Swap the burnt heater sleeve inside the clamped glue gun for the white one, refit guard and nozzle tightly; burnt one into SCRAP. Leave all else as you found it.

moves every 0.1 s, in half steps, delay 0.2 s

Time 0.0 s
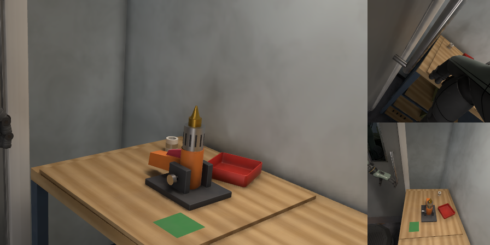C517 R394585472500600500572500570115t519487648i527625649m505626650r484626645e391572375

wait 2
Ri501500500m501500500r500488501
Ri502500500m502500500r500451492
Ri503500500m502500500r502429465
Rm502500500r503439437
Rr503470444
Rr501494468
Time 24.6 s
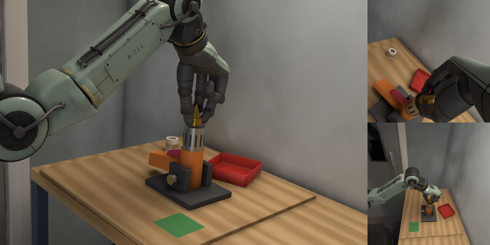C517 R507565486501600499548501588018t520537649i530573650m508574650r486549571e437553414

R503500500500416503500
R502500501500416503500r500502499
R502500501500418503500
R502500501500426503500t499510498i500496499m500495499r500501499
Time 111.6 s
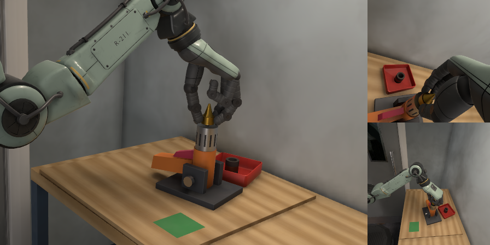C517 R514565487500600501598500519019t519536648i531574650m508574649r487551568e434551423

R502498504497582500500
R502498504498572499500t502509498i499496499m500498499
R500498503498544499500t501502500i500499500m500499500
R502498501497518500500t500499500i500501500m500501500
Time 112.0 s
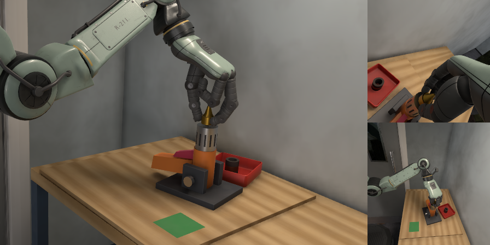C517 R514565487500600501591501458019t519536649i531574650m508574649r486551567e435542434

R502498501
Rt501499500i500501500m500501500
Ri500502500
R500500500500500500500t501499500i500502500m500502500
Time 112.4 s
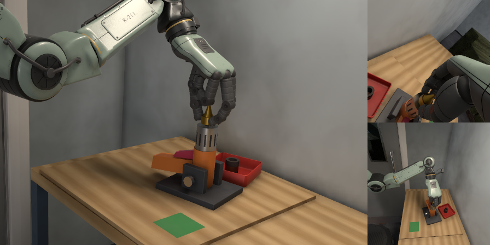C517 R514565488500600500580500440023t519534649i531575650m508576649r486551567e437537439

R500500500500490500500
R500502500500460500500i500501500
R500502500500432500500i500501500r500498504
R500500497500420500500i500501500m500501500r500499506
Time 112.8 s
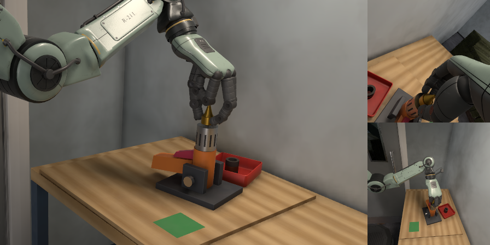C517 R514565488500600500584500446026t520533649i531577650m508578649r486551567e437538438

R500498497502418501500i500501500r501499506
R501500498502418501500r501499507
R500500500500418500500t500501500r501499506
R500500500500418500500r500499505
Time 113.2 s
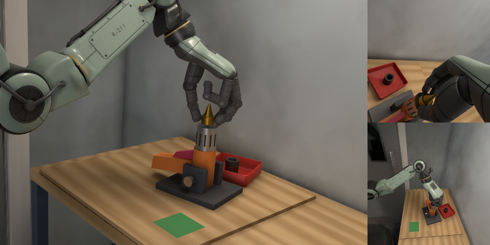C517 R514565488500600500599500511027t520533649i531578650m508579649r487550574e434549425

R500500500502420501500
R500500500503420502500
R501500498503420502500
R501500498502420501500
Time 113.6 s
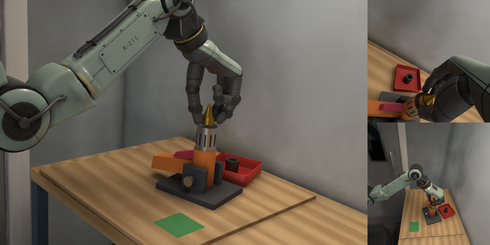C517 R514565488500600499580501561026t520533649i531578650m508579649r487549579e436551419

R500500500502420501500
R502498501502420501500
R502498501500418503500
R500500500500416503500
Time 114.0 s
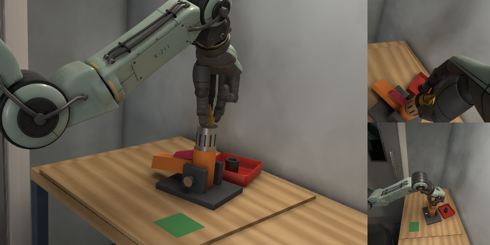C517 R514565488501600499530500595026t520533649i531578650m508579649r487549579e444548415

R501500498500420503500t499503499i500498500m500498500r500500501
R500498500500428503500i500495500m500496500
R500496500502436501500t500501500
R500498500502440501500i500495500m500496500
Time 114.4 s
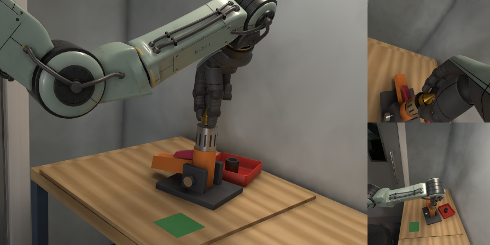C517 R514565488500600500464500593023t519534649i531577650m508577649r487549580e459533419

R500498500500458500500i500500499m500496500
Ri500501500m500496501
R501500498499516502500t500505499i499497499m500500499r500500499
R501500498499544502500t500509498i499494499m500499499r500500496
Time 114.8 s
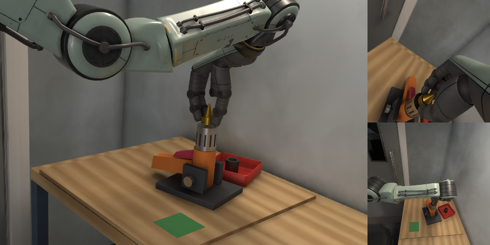C517 R514565488500600500437500578022t520534649i531576650m508573650r487549580e465523423

R498500499500560500500t500509498m500499498
R498500499501566498500t501509498i499493499m500497499r500500496
R500500500500574500500t503510497i499493498m500496498r500500497
R500500500500580500500t503511497i499492498r500500497
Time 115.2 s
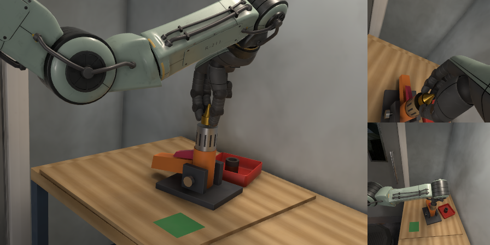C517 R514565488500600500467500594019t518536649i531575650m508574649r487549576e460532420

R500500500498582499500t503512497m499496498r500500497
R497500500498582499500r500501497
R497500500500580500500t503512497r500501497
R499500502500580500500r500501497
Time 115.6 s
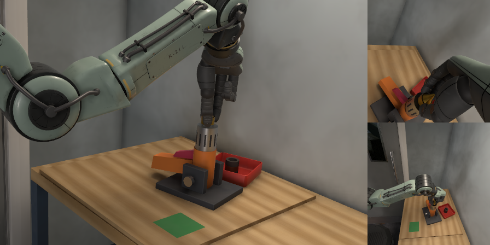C517 R514565487500600500535500594018t518536648i531574650m508573649r487549572e445547415

R499500502498580499500
R499500502498578499500r500501498
R499500502498578499500
R499500504498580499500
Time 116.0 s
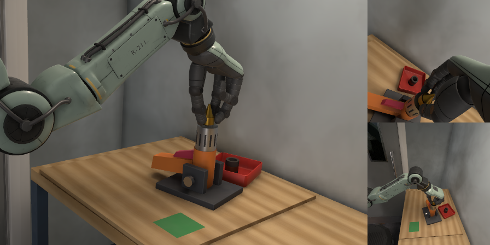C517 R514565487499600501578500563018t518536648i532574650m507572649r487550569e438551417

R499500504497580500500t504512497r500501499
R499500504497580500500
R499500504497582500500
R500500503497582500500
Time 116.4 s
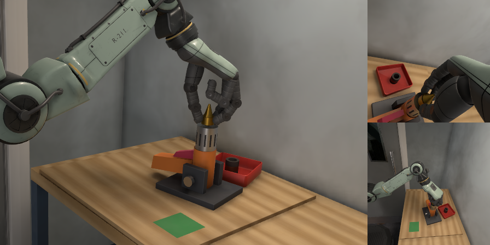C517 R514565487500600501600500499018t518536648i531574650m507572648r487551568e433549426

R500500503497582500500
R500500503497566500500t502506499i499496499m500499500
R502500504497536500500t499500500i500500501m500499500
R500500503499512502500t500499500i500501500m500501500
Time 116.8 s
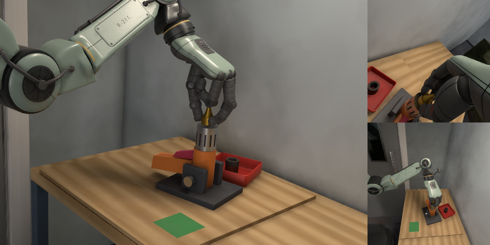C517 R514565487501600501583500444018t518536648i531574650m507572649r487552568e436539437

hold
R500500503t502500500i500501500m500501500
Rt501499500i500502500m500501500
R500500500499500502500t501498500i500503500m500503500
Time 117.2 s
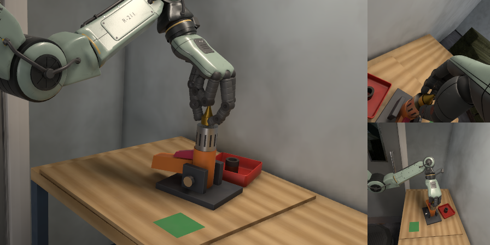C517 R514565488501600501580500440021t517534649i532575651m507574649r487552568e437538439

Rt501497499
Rt500499500
R500502500500482500500t500501500i500502500m500501500r500498504
R500502500500448500500t501501500m501501500r500497507
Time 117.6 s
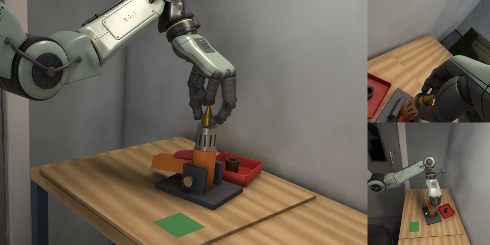C517 R514565488500600500580500440026t518532648i532578651m507576649r487552568e437537439

R498500499500426500500t501501500i499501499m501502500r500497508
R498498499500420500500m501502501r500499507
R498500499502418501500m500501501r500500505
R501500498502418501500
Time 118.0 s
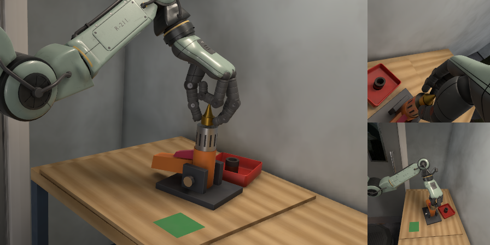C517 R514565488500600499599500484027t519533648i531579650m508578649r487548576e434546430

R501500498500418500500r500500502
R500500500503418500500
R500500500502420501500
R501498498502420501500
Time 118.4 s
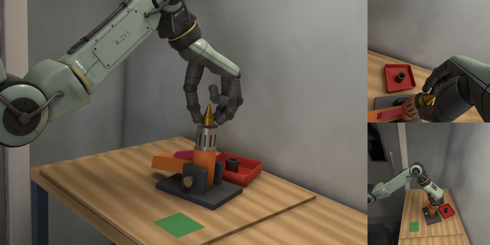C517 R514565488500600499589500545027t519533648i531579650m508579650r487548579e435552420

R503500500502420501500
R502500501502420501500
R500500500500420503500
R501500498502420504500
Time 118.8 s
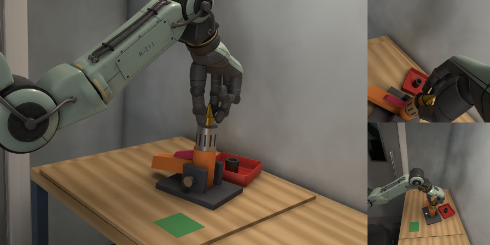C517 R514565488501600499547500588027t519533648i531579650m508579650r487548580e442549416

R501500498502418504500
R500498500502418501500
R500498500502422501500t500503500i500498500m500496500
R500498500500430503500t500505500i500496500m500495500
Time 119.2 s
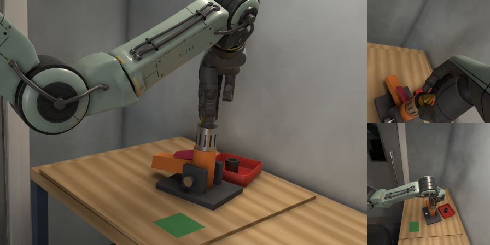C517 R514565488501600500495500600027t519533648i531579650m508579650r487548580e451542416

R500498500499436502500m500495500
R500498500500444500500t500499500i500496500m500495500
R500498500500466500500i500496500m500500499
R500498500500492500500t500503499i500501500m500498499
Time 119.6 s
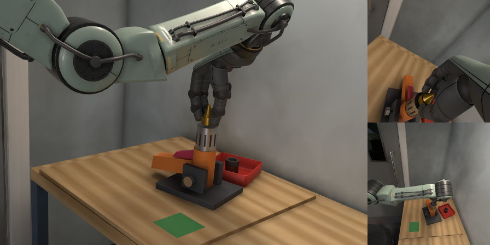C517 R514565488500600500445500583021t520535649i531576650m508575650r487548580e462528421

R498500499500526500500t500509498i500499499m500497498r500500498
R500500497500552500500t501514497i499497499m500495498r500500496
R498500499500562500500t501511498m500496499
R499500502500568500500t502510498i499495499m500495499r500500496
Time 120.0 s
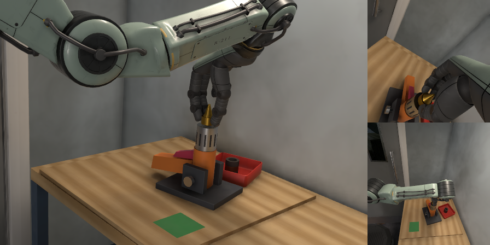C517 R515565488500600500454500589019t519536648i531576650m508574649r487548578e462529421

R499500502500576500500t503511497i499494498m500494498r500500497
R499500502500580500500t503512497r500500497
R499500502500582500500r500501497
R499500502498582499500r500501497
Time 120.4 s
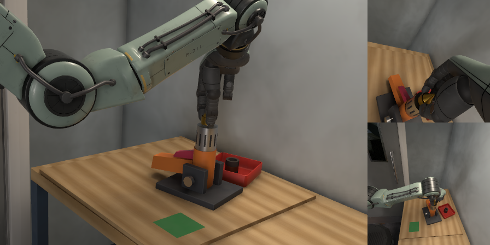C517 R514565487500600500508500600018t519536648i531575650m508573650r487548573e451543416

R499500502498582499500r500501497
R498500503500582497500
R498500503500580497500r500501497
R499500504498578499500
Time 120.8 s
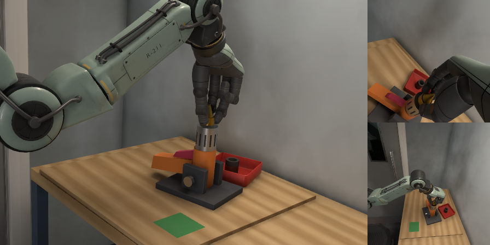C517 R514565487499600500565500576018t519536649i531575649m508573650r487550570e440551416

R499500504498578499500
R499500504498580499500t503513497r500502499
R499500504498582499500
R499500504498582499500
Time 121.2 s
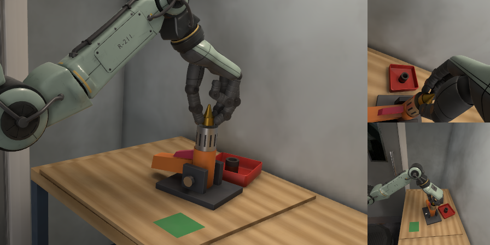C517 R514565487499600501594500533018t519536649i531575649m508573650r487550568e435552420

R502500504498582499500
R502500504497582500500
R502498504497580500500t504511497i499496499m500496499
R502498504497556500500t502504499i500498500m500498500
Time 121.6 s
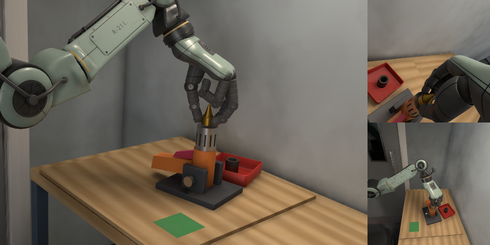C517 R514565487500600501596501471018t518536649i531575649m508573650r487552567e434546430

R502498504498526499500t501500500i500501500m500500499
R500498503498510499500t500499500m500500499
R500500503i500501500m500501500
Rt500499500i500501500m500501500
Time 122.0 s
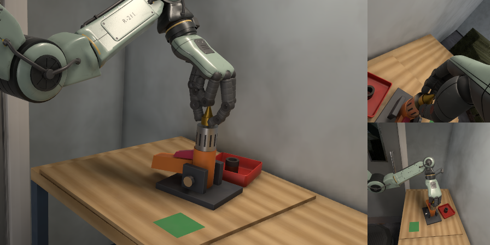C517 R514565488501600500580500440021t518535649i531575649m508574650r487552567e437537439

Rt500498500i500503500m500502500
R500500500500496500500i500502500
R500500500500472500500i500501500m500502500
R500500500499440502500i500499500
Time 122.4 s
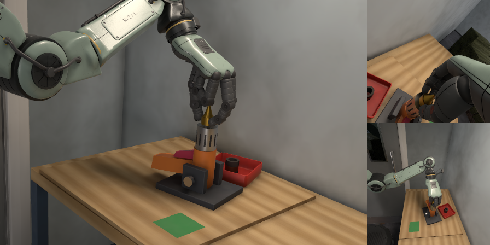C517 R514565488501600500580500440025t518533649i531578649m508576650r487552567e437537439

R498500499499424502500
R500500497502418501500t501500500r500499502
R501500498503416500500i500501500m500501500r500498506
R500500500503418500500
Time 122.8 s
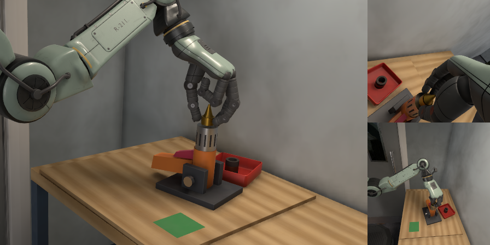C517 R514565488500600499598500481026t518533649i531577649m508577650r487552567e434544432

R500502500500420500500m500501500r500499506
R501500498500420500500m500501500r500499506
R501500498502420501500t501501500r500499506
R501500498503420502500r500499504
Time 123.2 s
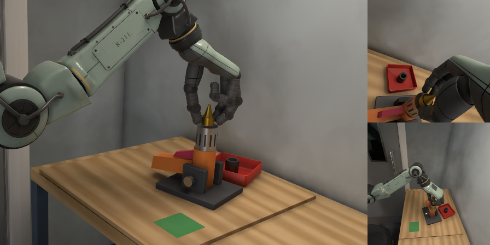C517 R514565488500600499591500542027t519533649i531578650m508578650r487550574e434551421

R501500498502420501500r500499502
R502500501502420501500
R500500500500420503500
R500498500500418503500
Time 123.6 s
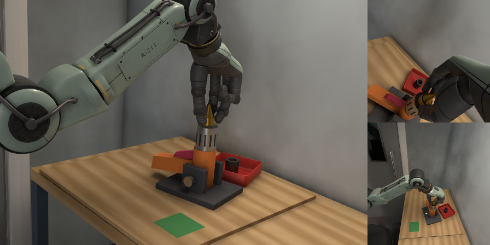C517 R514565488501600500543500590026t520533649i531578650m508579650r487548579e443549415

R503498500500418503500
R503500500500418503500m500499500
R500500500500424503500i500497501m500495500
R500498500500432503500
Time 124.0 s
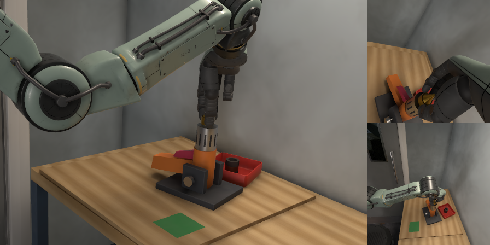C517 R515565488501600500482500598026t520533649i531578650m508579650r487548579e455538417

R498498499500438500500i500496500m500495500
R498498499500448500500i500494500m500494500
R498498499500472500500t500503499i500497499m500499499
R500498500500502500500t500508498i499496498m500498498r500500499
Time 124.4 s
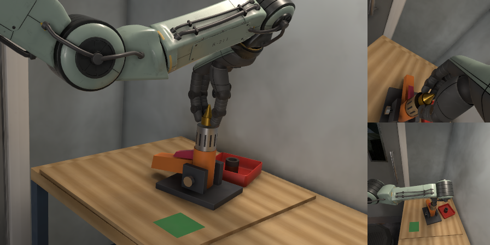C517 R514565488500600500439500579022t520533649i531575650m508574650r487548579e464524423

R501500498500536500500t501512497i499494497m500496497r500500496
R500498497500556500500t501513497i499493498
R498498499500564500500r500500496
R500500500500572500500m499495498r500500497
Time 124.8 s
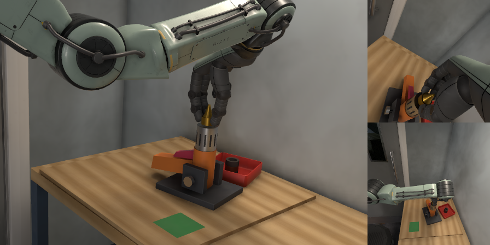C517 R515565488500600500451500587019t519535648i531574650m508573649r487548577e463527422

R498500499500578500500r500500497
R498500499500580500500r500501497
R499500502500582500500t503511497r500501497
R499500502498584499500
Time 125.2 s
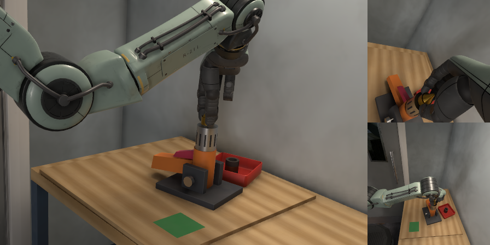C517 R514565488500600500505500600019t519536648i531574650m508573649r487548573e453541416

R499500502500582497500r500501497
R499500502500580497500
R498500503498578499500
R498500503498578499500m500496499r500501498
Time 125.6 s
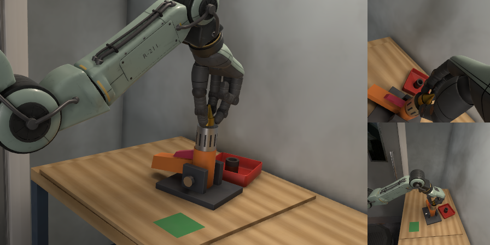C517 R514565487500600500569500573019t519535648i531574650m508572649r487550569e439551416

R498500503498580499500
R498500503498580499500
R499498504498580499500
R499500504497582500500
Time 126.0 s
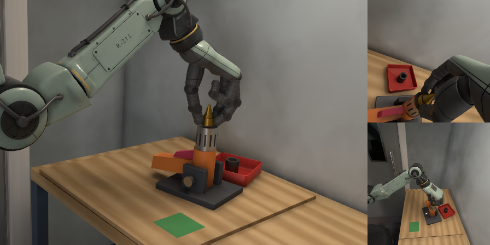C517 R514565487500600501598500521019t519535648i531574650m508572649r487551567e433551423

R499500504497582500500
R501498506497582500500
R501498506497576500500t502509498i499496499m500498499
R501498506498548499500t501503500i500499500m500499500
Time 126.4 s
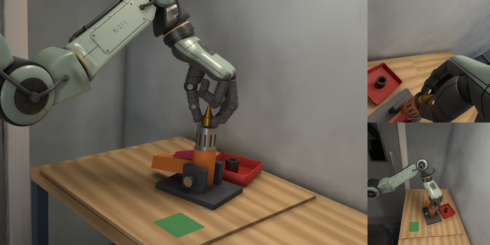C517 R514565487500600501594500467019t519535648i531573650m508572649r487551567e434545431

R502498504498520499500t501500500i500501500m500501500
R500498503t501499500
R500500503499500502500i500501500
Rt501499500i500502500m500500499
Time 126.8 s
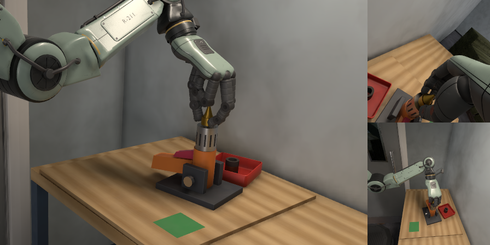C517 R514565488501600500580500440022t518533649i531574650m508574650r487551567e437537439

Rt501498500i500502500m500501500
R499500502500492500500i500502500m500502500
R500500500500462500500m500501500
R498500499499432502500t500501500
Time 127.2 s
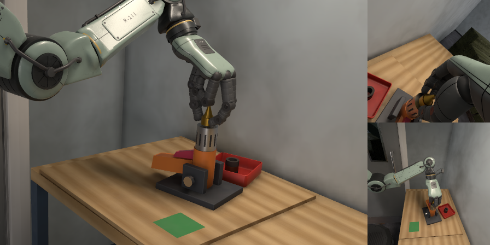C517 R514565488500600500581500442025t519532649i531576650m508576650r487551567e437538439

R500500497500420500500t500502500
R500500497502418501500i500502500m500502500r500499503
R500500500502418501500
R500500500503418500500r500499505
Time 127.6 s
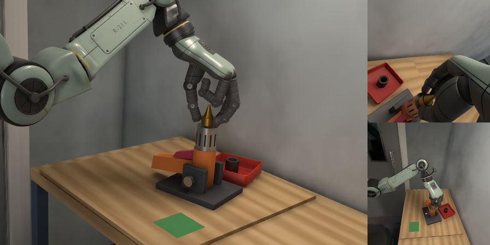C517 R514565488500600500600500494025t519533649i531577650m508576650r487551568e434548428

R500502500502420501500r500499504
R501500498500420500500
R501500498502420501500r500499504
R500500500502420501500m500501500r500499505
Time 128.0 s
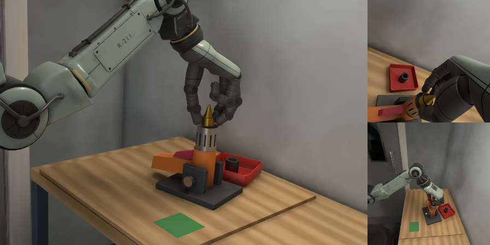C517 R514565488500600499588500547026t519533649i531579650m508578650r487549573e435551421

R502500501502420501500t501500500r500499505
R502500501502420501500
R501500498502420504500
R501498498500420503500
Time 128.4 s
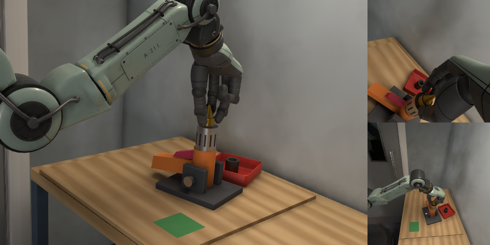C517 R514565488501600499545500589027t519533649i531579650m508579650r487548578e441550416

R500498500500418503500
R500500500500420503500t500502500i499497500m500498500r500500501
R500500500500428503500t500505500i499494500m500495500
R500498500500434503500
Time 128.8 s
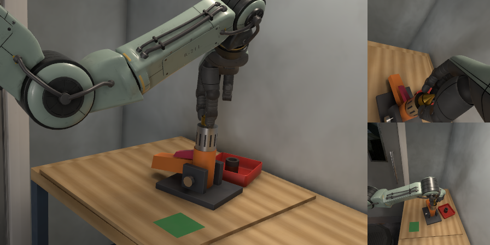C517 R514565488501600500478500598026t520533649i531578650m508579650r487548579e456537418

R500498500500438500500t499500500i500497500m500495500
R500498500500456500500i500499499m500495500
R500498500500482500500t500501499i500497499m501500500
R500498500500512500500t501508498i500495498m500500499r500500499
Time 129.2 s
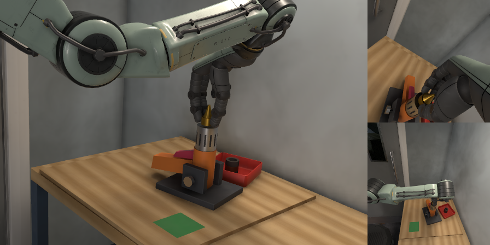C517 R514565488500600500440500580021t520534649i531575651m508574650r487548579e464526422

R500500497500540500500t501512498i499494499m500498499r500500496
R500500497500558500500t501511498m500497499
R500500500500564500500t502510498i499494499m500496499r500500496
R499500502500570500500t503510498i499492498m500495498r500500497
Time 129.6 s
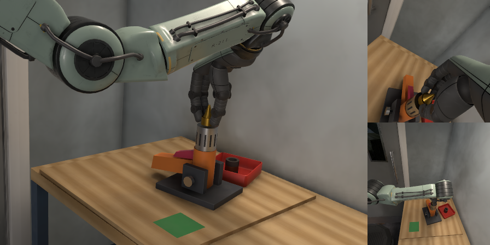C517 R514565488500600500454500589019t519536648i531575650m508574650r487548577e463528421

R499500502500578500500t503512497r500500497
R500500500500582500500t503513497r500501497
R499500502498582499500r500501497
R499500502498582499500r500501497
